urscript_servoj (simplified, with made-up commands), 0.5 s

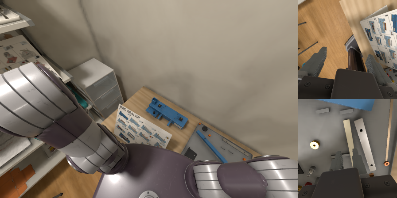R joints 76 42 40 108 1 -10 -52, 121 -440 70, 0 0 -100, -42 -91 0, 25. L joints 63 -9 14 128 0 47 -35, 171 410 391, 0 1 -100, 48 -88 0, 94. Torso joints 797. Base. Camera 13 16 905, 59 14 -80, 22 -97 0
right: servoj([1.3292, 0.7338, 0.6932, 1.8833, 0.0124, -0.1709, -0.9063])
right: rq_move(187)
left: servoj([1.1062, -0.1543, 0.2414, 2.2267, -0.0006, 0.8207, -0.6075])
left: rq_move(0)
set_torso([0.797])
set_base([0.000, 0.000, 0.0000])

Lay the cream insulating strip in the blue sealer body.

right: servoj([1.3945, 0.7082, 0.7036, 1.9143, 0.0083, -0.1864, -0.9675])
right: rq_move(176)
left: servoj([1.1075, -0.1543, 0.2414, 2.2267, -0.0001, 0.8210, -0.6090])
